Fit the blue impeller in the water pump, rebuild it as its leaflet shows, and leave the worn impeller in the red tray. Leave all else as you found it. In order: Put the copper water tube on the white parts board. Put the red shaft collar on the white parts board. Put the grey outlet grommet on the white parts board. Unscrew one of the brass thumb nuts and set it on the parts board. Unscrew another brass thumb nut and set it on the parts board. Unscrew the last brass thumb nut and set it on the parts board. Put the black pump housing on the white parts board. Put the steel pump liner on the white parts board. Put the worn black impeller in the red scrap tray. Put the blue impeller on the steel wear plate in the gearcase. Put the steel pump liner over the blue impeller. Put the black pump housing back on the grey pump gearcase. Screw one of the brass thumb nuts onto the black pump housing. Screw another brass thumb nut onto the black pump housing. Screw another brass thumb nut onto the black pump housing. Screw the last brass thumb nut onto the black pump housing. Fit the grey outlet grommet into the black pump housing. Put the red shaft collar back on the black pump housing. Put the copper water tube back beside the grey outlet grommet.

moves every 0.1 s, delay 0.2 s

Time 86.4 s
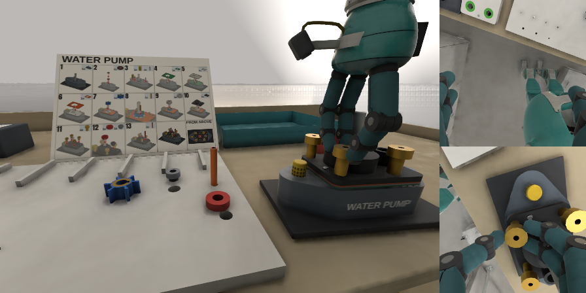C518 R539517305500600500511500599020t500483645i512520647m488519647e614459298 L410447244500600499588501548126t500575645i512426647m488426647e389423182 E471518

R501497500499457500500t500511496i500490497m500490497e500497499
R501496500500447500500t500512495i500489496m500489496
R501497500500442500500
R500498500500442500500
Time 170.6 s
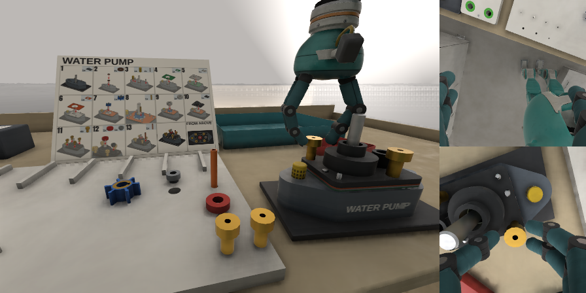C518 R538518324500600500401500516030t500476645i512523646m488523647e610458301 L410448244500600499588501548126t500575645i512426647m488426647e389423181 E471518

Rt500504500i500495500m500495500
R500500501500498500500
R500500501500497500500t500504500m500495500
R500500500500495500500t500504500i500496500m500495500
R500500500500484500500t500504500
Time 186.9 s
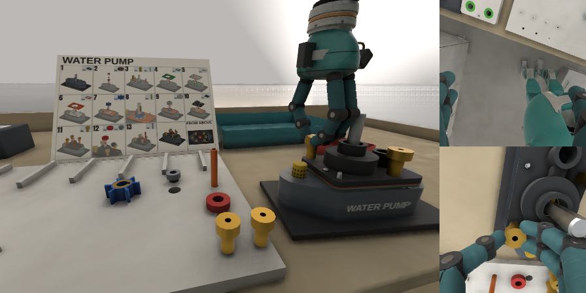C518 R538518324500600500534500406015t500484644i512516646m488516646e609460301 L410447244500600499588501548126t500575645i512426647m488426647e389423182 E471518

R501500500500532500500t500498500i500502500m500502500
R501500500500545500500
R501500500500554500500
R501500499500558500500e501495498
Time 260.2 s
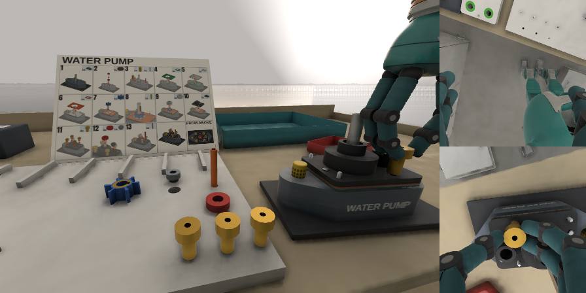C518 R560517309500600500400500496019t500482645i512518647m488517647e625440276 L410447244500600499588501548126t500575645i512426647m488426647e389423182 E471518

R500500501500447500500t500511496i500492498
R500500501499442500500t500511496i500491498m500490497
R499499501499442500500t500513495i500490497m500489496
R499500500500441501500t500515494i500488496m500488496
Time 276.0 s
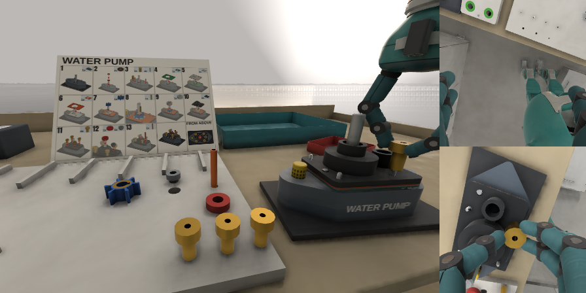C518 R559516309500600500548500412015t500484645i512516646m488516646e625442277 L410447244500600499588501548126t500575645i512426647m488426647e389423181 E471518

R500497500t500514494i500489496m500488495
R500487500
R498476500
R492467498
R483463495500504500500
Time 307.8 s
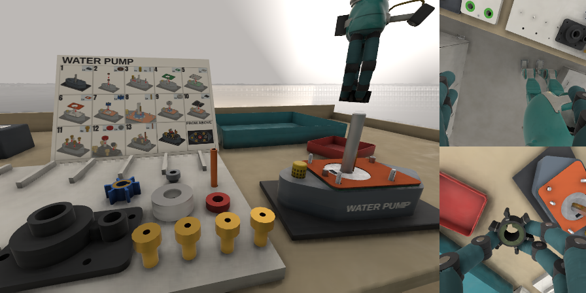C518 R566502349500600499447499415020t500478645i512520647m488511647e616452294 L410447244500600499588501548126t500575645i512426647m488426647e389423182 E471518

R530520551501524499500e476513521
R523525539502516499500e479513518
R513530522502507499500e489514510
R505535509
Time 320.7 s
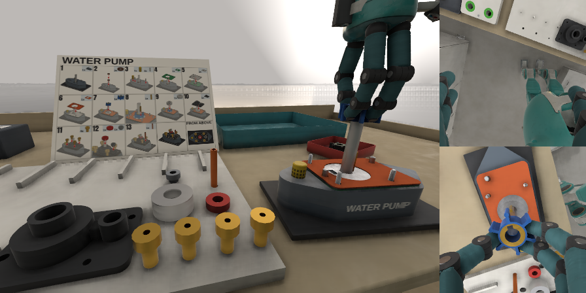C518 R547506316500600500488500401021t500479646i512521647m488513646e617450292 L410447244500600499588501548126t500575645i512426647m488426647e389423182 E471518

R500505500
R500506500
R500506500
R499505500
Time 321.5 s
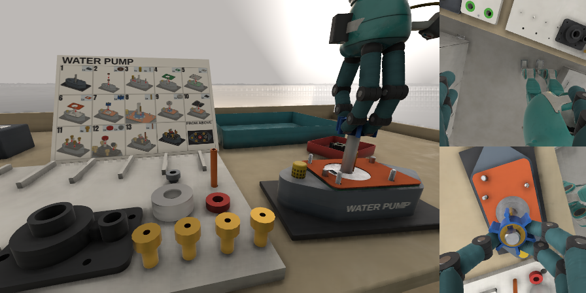C518 R547511316500600500488500401021t500479646i512521647m488513646e617452292 L410447244500600499588501548126t500575645i512426647m488426647e389423182 E471518

R500506500
R500506500
R500505500
R500505500
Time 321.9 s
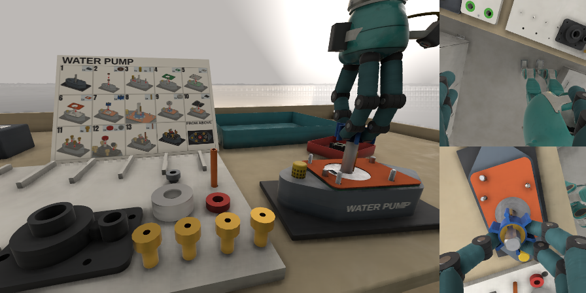C518 R547513316500600500488500401021t500479646i512521647m488513646e617452292 L410447244500600499588501548126t500575645i512426647m488426647e389423182 E471518

R500506500
R500506500
R500505500
R500505500
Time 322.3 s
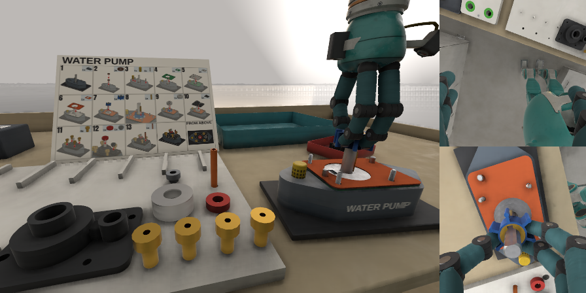C518 R547516316500600500488500401021t500479646i512521647m488513646e617453292 L410447244500600499588501548126t500575645i512426647m488426647e389423182 E471518

R500505500
R500505500
R500505500
R500506500
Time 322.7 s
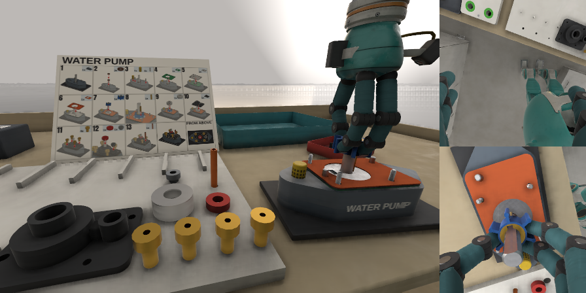C518 R547518316500600500488500401021t500479646i512521647m488513646e617453293 L410447244500600499588501548126t500575645i512426647m488426647e389423182 E471518

R500506499
R499505499
R499505500
R500506500
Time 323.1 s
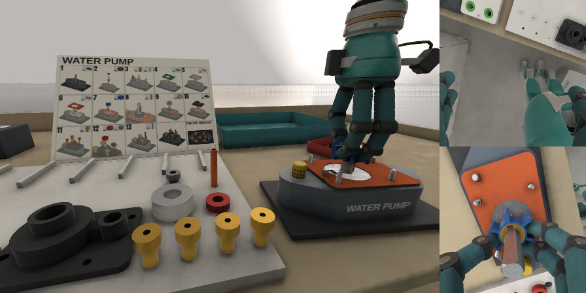C518 R547521316500600500488500401021t500479646i512521647m488513646e617454293 L410447244500600499588501548126t500575645i512426647m488426647e389423182 E471518

R500506500
R500505499
R500505499m500496499
R500505500
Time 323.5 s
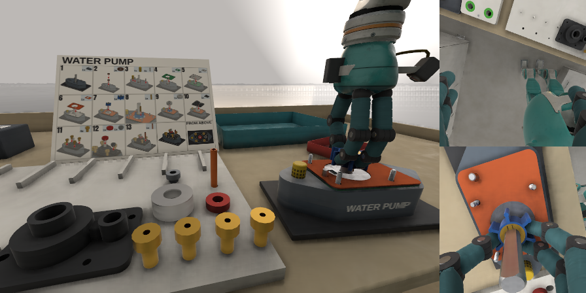C518 R547523316500600500488500401021t500479646i512521647m488513646e617455293 L410447244500600499588501548126t500575645i512426647m488426647e389423182 E471518

R499505500
R499504500
hold
Rt500509497i500493498
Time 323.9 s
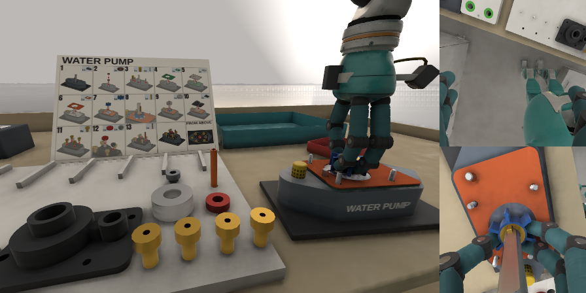C518 R547525316500600500488500401021t500479646i512521647m488513646e617456294 L410447244500600499588501548126t500575645i512426647m488426647e389423182 E471518

R500500499t500508497
hold
Rt500504499i500496499m500498499
Rt500501500i500501500m500501500
R500499500t500499500i500502500m500502500
Rt500498500i500503500m500503500
R500500500t500496500i500504500m500504500
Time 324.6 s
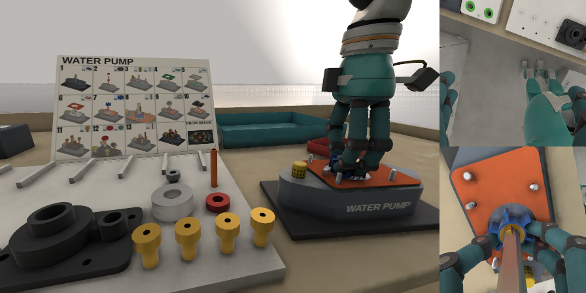C518 R547526316500600500488500401023t500478646i512522647m488513646e617456294 L410447244500600499588501548126t500575645i512426647m488426647e389423182 E471518

Rt500492500i500508500m500512500
Rt500492500i500508500m500515500
Ri500504500
Rt500498500
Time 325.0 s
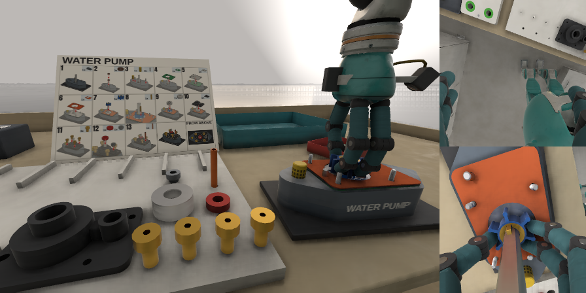C518 R547526316500600500488500401032t500473646i512526647m488519647e617456294 L410447244500600499588501548126t500575645i512426647m488426647e389423182 E471518

hold
hold
hold
hold
hold
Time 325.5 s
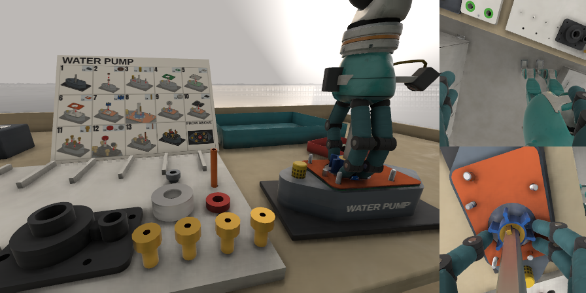C518 R547526316500600500488500401045t500468646i512530647m488531646e617456294 L410447244500600499588501548126t500575645i512426647m488426647e389423182 E471518

R500488500t500492500i500508500m500508500
R497477500500501500500t500488500i500513500m500512500
R483474498500507500500i500511500m500511500
R469477496500516500500
R464485496500527500500
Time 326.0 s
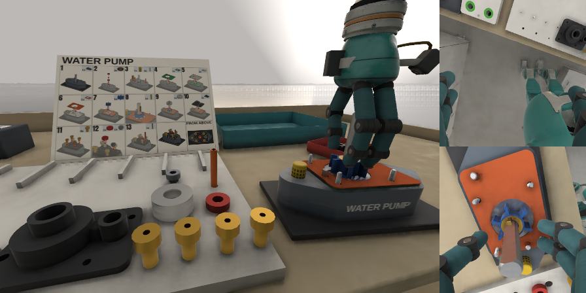C518 R545519316500600500485500401062t500460646i512539647m488539647e617454293 L410447244500600499588501548126t500575645i512426647m488426647e389423182 E471518

R465493496501536500500e472508524
R469497495501540500500e473505520
R471498496500541500500
R472500496500542500500
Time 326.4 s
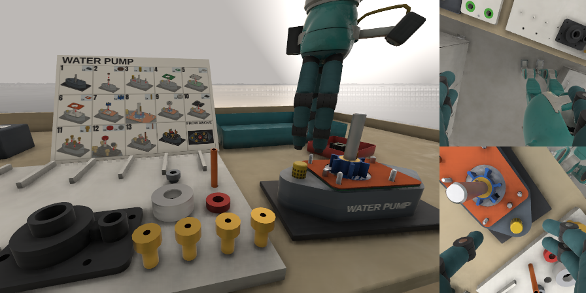C518 R529513313500600501438501421069t500456646i512542647m488543647e603459305 L410447244500600499588501548126t500575645i512426647m488426647e389423181 E471518

R473502496500541500500
R473502496500541500500
R474502496500541500500
R475502496501541500500
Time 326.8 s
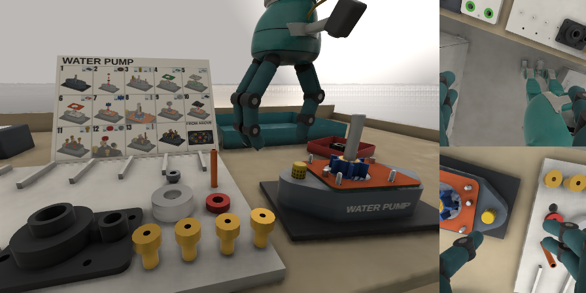C518 R518514312500600500406500466069t500456646i512542647m488543647e594461311 L410448244500600499588501548126t500575645i512426647m488426647e389423181 E471518

R474503496501541500500e475501509
R474504497500541501500e475499507
R474505497500541501500
R474505496500541500500
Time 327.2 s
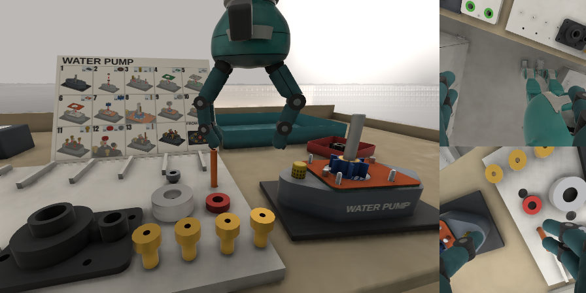C518 R506515310501600500404500527069t500456646i512542647m488543647e582463316 L410448244500600499588501548126t500575645i512426647m488426647e389423182 E471518

R474507495500541500500
R472509496501541500500
R472512496501539500500
R472516496500533500500
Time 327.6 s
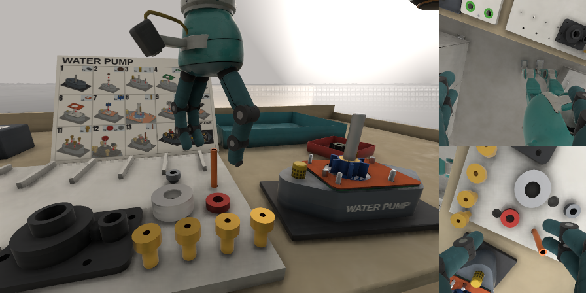C518 R494517308500600500438500579069t500456646i512542647m488543647e570464318 L410447244500600499588501548126t500575645i512426647m488426647e389423182 E471518

R475519497500524501500
R484519497500513501500
R492515498
R498509499
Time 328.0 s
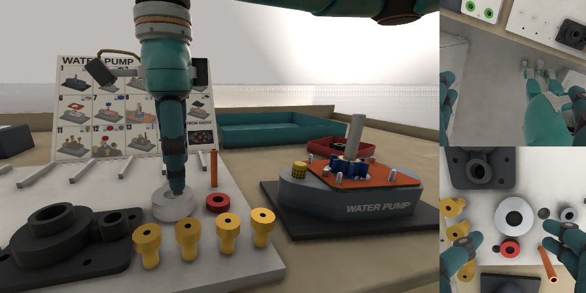C518 R482526307500600500479500598069t500456646i512542647m488543647e557470319 L410447244500600499588501548126t500575645i512426647m488426647e389423182 E471518

hold
R500500500500500500500
hold
R500500500
R500505500
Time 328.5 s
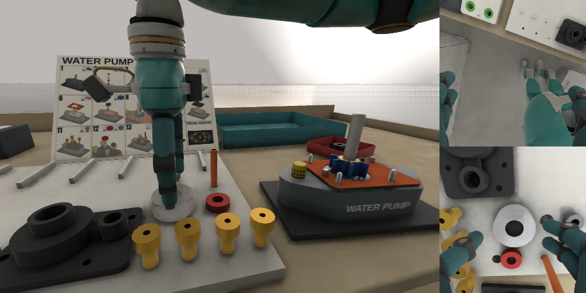C518 R482528307500600500479500598069t500456646i512542647m488543647e556471319 L410447244500600499588501548126t500575645i512426647m488426647e389423182 E471518

R500511500
R500512500e500503500
R501511500
R501510500
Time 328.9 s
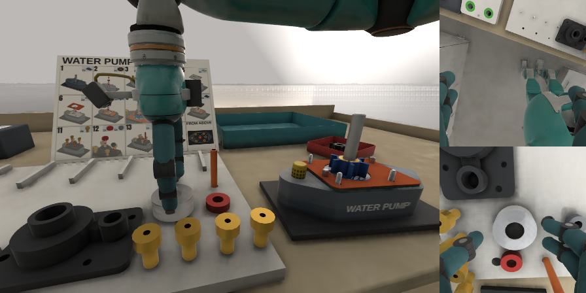C518 R482531306500600500479500598069t500456646i512542647m488543647e556472319 L410447244500600499588501548126t500575645i512426647m488426647e389423182 E471518

R500509500
R500505500
R500502500
hold
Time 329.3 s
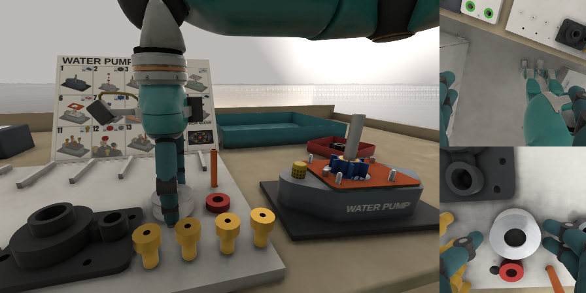C518 R482535307500600500479500598069t500456646i512542647m488543647e556474319 L410447244500600499588501548126t500575645i512426647m488426647e389423182 E471518

hold
Rt500504500i500496500m500496500
Rt500511500i500488500m500488500
Rt500511500i500488500m500488500
Rt500504500i500498500m500497500
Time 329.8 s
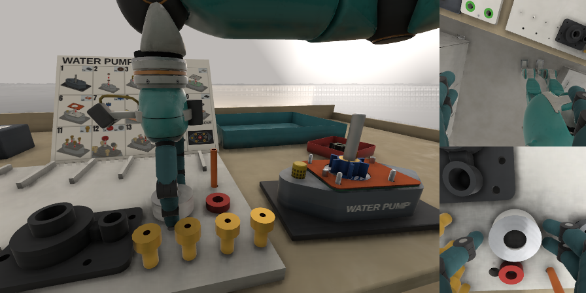C518 R482536307500600500479500598068t500457646i512542647m488542647e556474319 L410447244500600499588501548126t500575645i512426647m488426647e389423182 E471518

Rt500503499i500499500m500499500
Rt500510498i500494499m500495499
Rt500515496i500489498m500490498
Rm500489498
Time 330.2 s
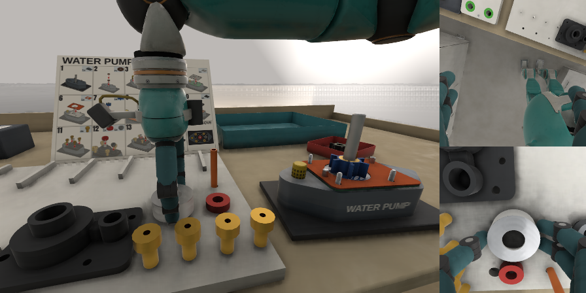C518 R482536306500600500479500598053t500465646i512535647m488535647e556474319 L410447244500600499588501548126t500575645i512426647m488426647e389423182 E471518

Rt500516496i500486497m500486497
Ri500485497
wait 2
R502487501
R505473501
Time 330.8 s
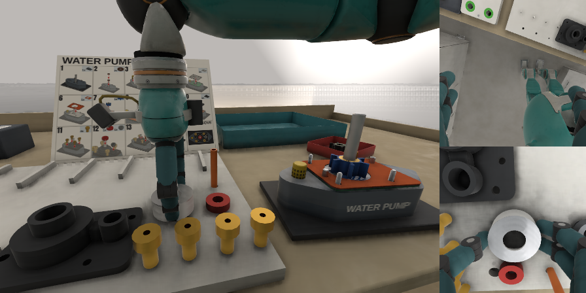C518 R482536306500600500479500598050t500467645i512534647m488534646e556474319 L410447244500600499588501548126t500575645i512426647m488426647e389423182 E471518

R516463502
R530458504500501500500
R542458506500502500500
R551463507500502499500
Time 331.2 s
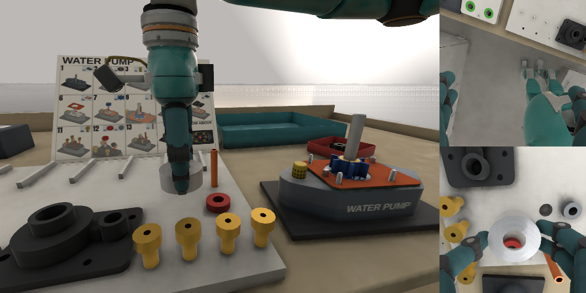C518 R489520308500600500480500598050t500467645i512534647m488534646e564466319 L410447244500600499588500548126t500575645i512426647m488426647e389423181 E471518

R555469508500503499500
R558472508500504500500e558477479
R560477508499503499500
R561481508499503499500
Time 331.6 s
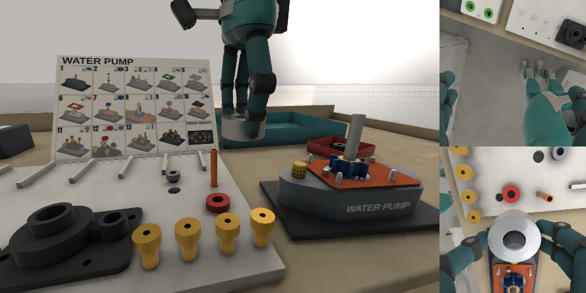C518 R513506311499600501484499599050t500467645i512534647m488534646e588456313 L410447244500600499588500548126t500575645i512426647m488426647e389423181 E471518

R562485508500504499500
R559490507500504499500
R546503506
R530516504
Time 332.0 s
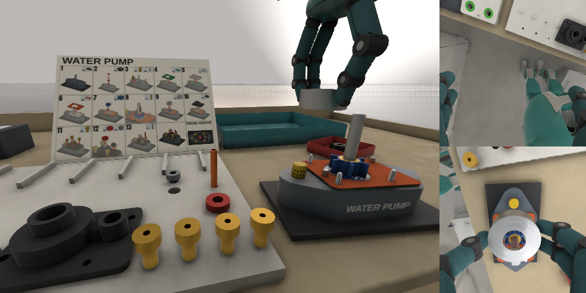C518 R537500314500600501489499599050t500467645i512534647m488534646e607451301 L410447244500600499588500548126t500575645i512426647m488426647e389423181 E471518

R514527502
R504531501
R500528500
R500519500
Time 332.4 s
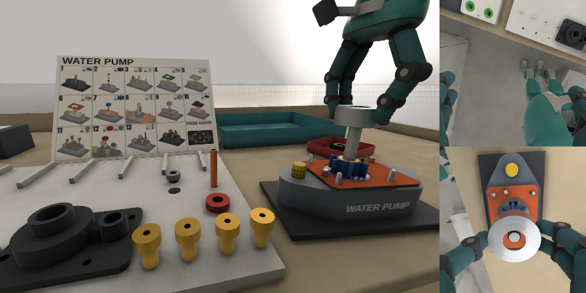C518 R548510316500600500490500599050t500467645i512534647m488534646e618449290 L410448244500600499588501548126t500575645i512426647m488426647e389423182 E471518

R500510499
hold
hold
hold
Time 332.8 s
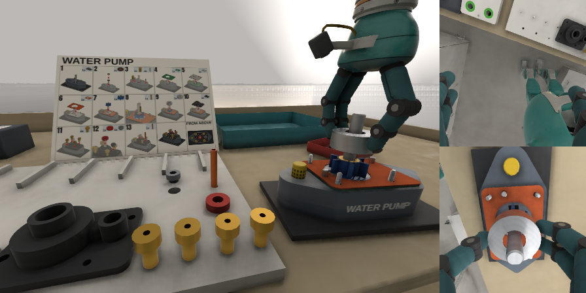C518 R548515315500600500490500600050t500467645i512534647m488534646e618450290 L410447244500600499588501548126t500575645i512426647m488426647e389423181 E471518

R500501501
R500503501
R500505500
R500505500
R500505500
R500505500
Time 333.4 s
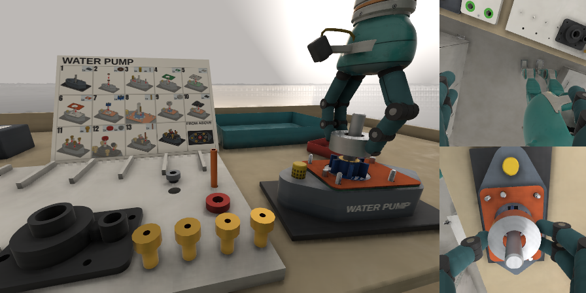C518 R548517316500600500490500600050t500467645i512534647m488534646e618451291 L410447244500600499588501548126t500575645i512426647m488426647e389423181 E471518

R500505500
R500505500
R500506500
R500506500
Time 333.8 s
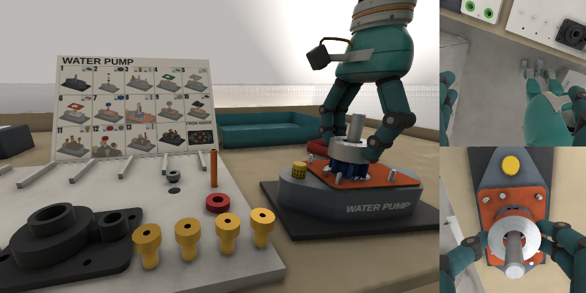C518 R548519316500600500490500600050t500467645i512534647m488534646e618452291 L410447244500600499588501548126t500575645i512426647m488426647e389423181 E471518

R500505500
R500505500
R500505500
R500505500
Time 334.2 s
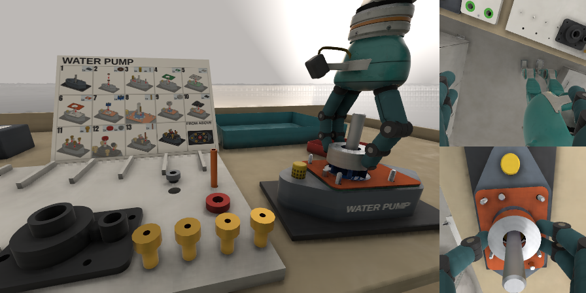C518 R548522316500600500490500600050t500467645i512534647m488534646e618452291 L410447244500600499588501548126t500575645i512426647m488426647e389423181 E471518

R500505500
R500505500
R500504500
hold
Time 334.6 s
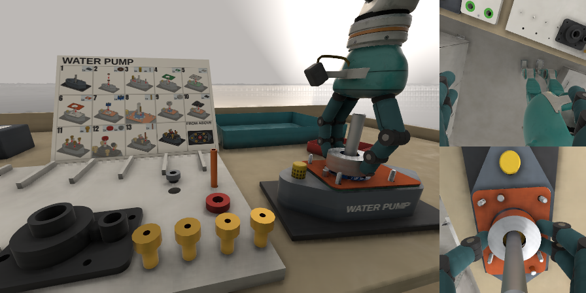C518 R548525316501600500490500600050t500467645i512534647m488534646e618453292 L410447244500600499588501548126t500575645i512426647m488426647e389423181 E471518

hold
hold
Rt500508499i500493499m500493499
Rt500501500i500499500m500499500
Rt500499500i500502500m500502500
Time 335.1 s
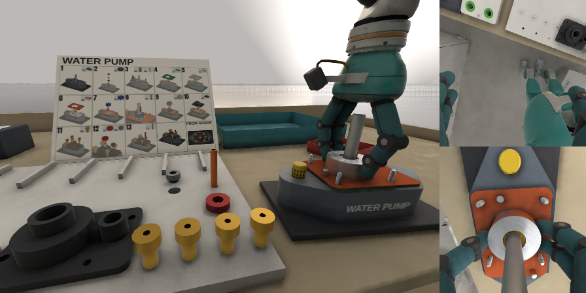C518 R548525316500600500490500600050t500467645i512534647m488534646e618453292 L410447244500600499588501548126t500575645i512426647m488426647e389423181 E471518

Rt500498500i500503500m500503500
Rt500497500i500504500m500504500
Rt500492500i500507500m500507500
Rt500492500
hold
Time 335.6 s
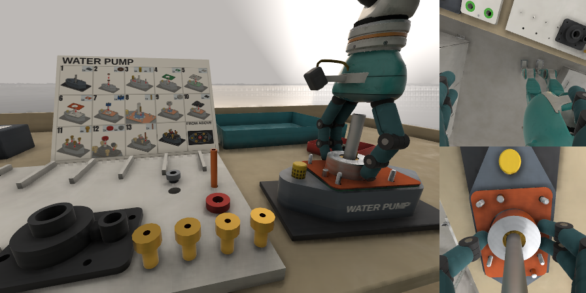C518 R548525316500600500490500600057t500463646i512537647m488537646e618453292 L410447244500600499588501548126t500575645i512426647m488426647e389423182 E471518

Rt500498500
hold
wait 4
R498488499t500495500i500505500m500505500
R493477498
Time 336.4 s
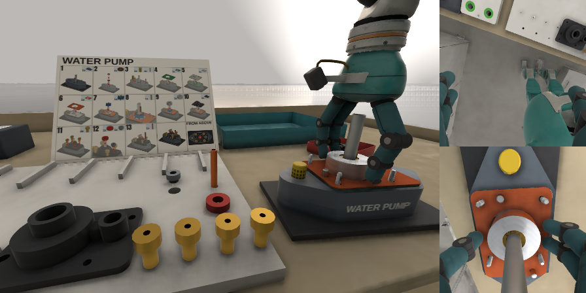C518 R548525316501600500490500600070t500456646i512543647m488543646e618453292 L410447244500600499588501548126t500575645i512426647m488426647e389423181 E471518

R476476493
R457481489e471506530
R445488486500499500500
R439494484500498500500
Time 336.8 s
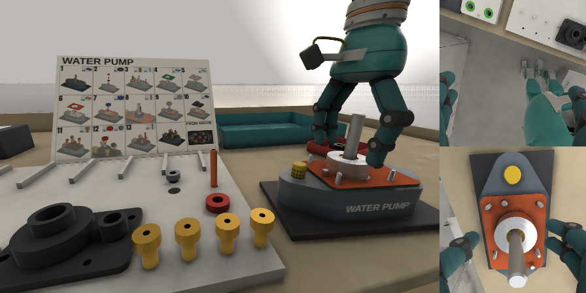C518 R541517314500600500490500600078t500452646i512547647m488547646e611454298 L410447244500600499588501548126t500575645i512426647m488426647e389423182 E471518

R438499483500497500500
R439502483500497500500
R439505483500498501500
R438507483500498501500
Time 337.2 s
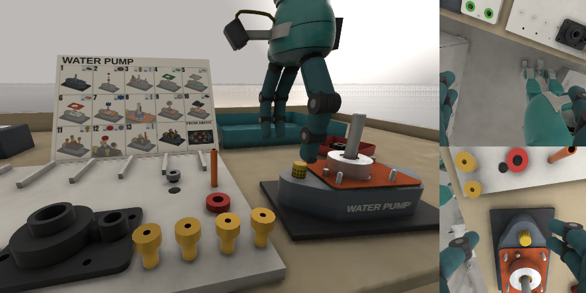C518 R514514306501600500487500599079t500451646i512547647m488547646e585460315 L410447244500600499588501548126t500575645i512426647m488426647e389423182 E471518

R438508483500497501500e434507509
R439509483500497501500
R439511483500497501500
R441512484500498501500
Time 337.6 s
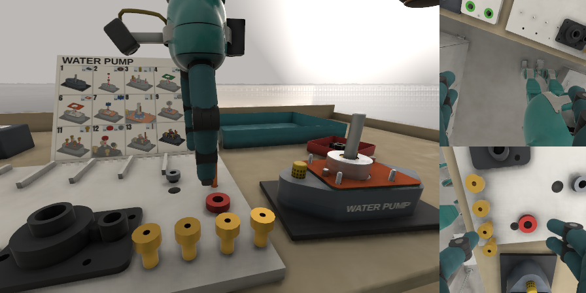C518 R490517300501600500484500599079t500451646i512547647m488547646e562463319 L410447244500600499588501548126t500575645i512426647m488426647e389423182 E471518

R446514485500498501500
R454514487500498501500
R468513491
R482512495
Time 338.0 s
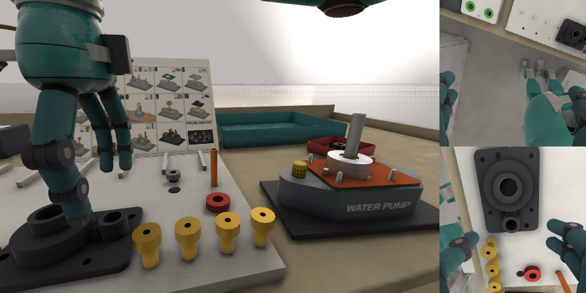C518 R464522292501600500480500598079t500451646i512547647m488547646e536467316 L410447244500600499588501548126t500575645i512426647m488426647e389423182 E471518

R492507499
R498502500
hold
hold
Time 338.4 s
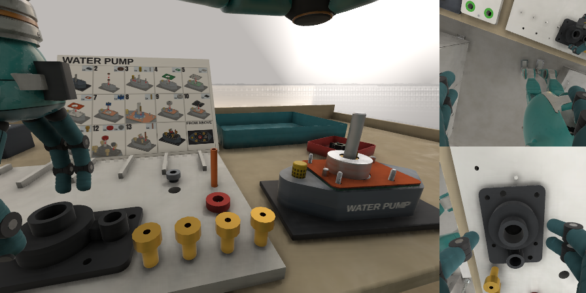C518 R455527290500600500479500598079t500451646i512547647m488547646e526470312 L410447244500600499588501548126t500575645i512426647m488426647e389423182 E471518

R501506500
R501512499
R501513499
R500512500
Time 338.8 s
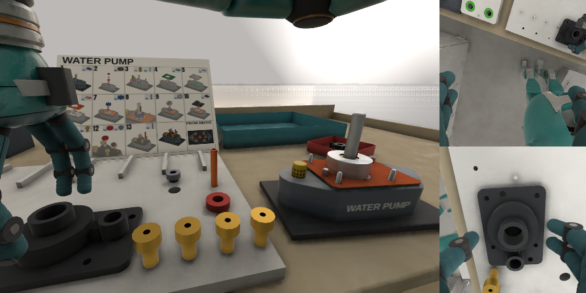C518 R455529290500600500479500598079t500451646i512547647m488547646e527471312 L410447244500600499588501548126t500575645i512426647m488426647e389423182 E471518

R500511500e500502499
R500509500
R500505500
R500503499
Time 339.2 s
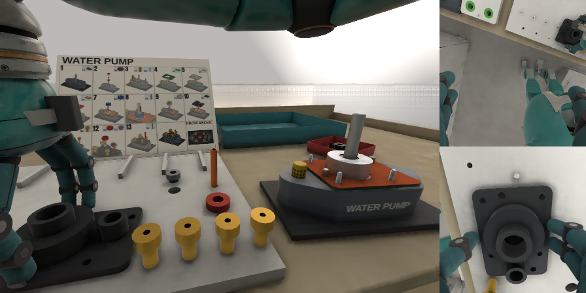C518 R455534290500600500479500598079t500451646i512547647m488547646e527473312 L410447244500600499588501548126t500575645i512426647m488426647e389423181 E471518

hold
hold
Rt500505500i500496500m500495500
Rt500513500i500488500m500488500
Ri500488500m500488500
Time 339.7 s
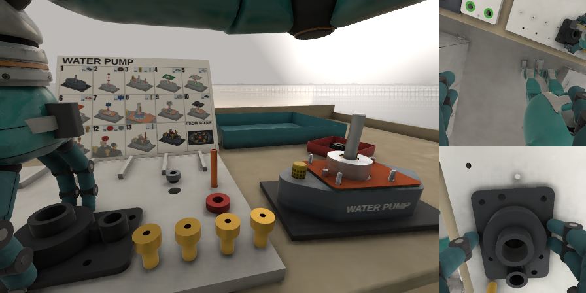C518 R455535289500600500479500598077t500452646i512547647m488547646e527474312 L410447244500600499588501548126t500575645i512426647m488426647e389423181 E471518

Rt500502500i500499500m500499500
Rt500505499i500496500m500496500
Rt500517496i500488498m500487498
Rt500527493i500480496m500479496
Ri500480496
Rt500528493i500477496m500476496
hold
